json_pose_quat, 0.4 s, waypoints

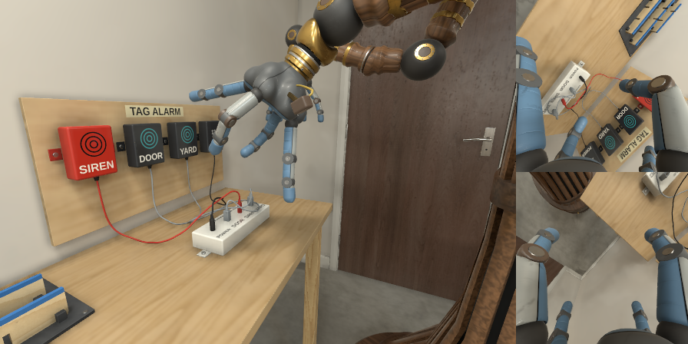R 584 43 292, 1 3 -100, 95 30 2, 195, tips 0 -110 179, 109 0 179, 0 109 179, -109 0 179. L 321 500 240, 51 41 -76, -43 88 19, 93, tips 0 56 179, 143 0 160, 0 -57 179, -146 0 158. Base. Camera -78 767 302, 75 -62 -23, -64 -77 -1
{"right": {"position": [0.584, 0.043, 0.292], "rotation": [0.004, -0.591, -0.806, -0.015], "gripper": 0.195, "thumb": [0.000, -0.110, 0.179], "index": [0.109, 0.000, 0.179], "middle": [0.000, 0.109, 0.179], "ring": [-0.109, 0.000, 0.179]}, "left": {"position": [0.321, 0.500, 0.240], "rotation": [0.307, -0.178, 0.920, 0.165], "gripper": 0.093, "thumb": [0.000, 0.056, 0.179], "index": [0.143, 0.000, 0.160], "middle": [0.000, -0.057, 0.179], "ring": [-0.146, 0.000, 0.158]}, "base": [0.000, 0.000, 0.000]}

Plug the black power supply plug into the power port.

{"right": {"rotation": [0.003, -0.591, -0.806, -0.015]}, "left": {"position": [0.321, 0.501, 0.240], "rotation": [0.310, -0.178, 0.919, 0.166], "gripper": 0.100, "thumb": [0.000, 0.060, 0.179], "index": [0.146, 0.000, 0.157], "middle": [0.000, -0.059, 0.179], "ring": [-0.145, 0.000, 0.158]}, "base": [-0.001, 0.001, 0.000]}
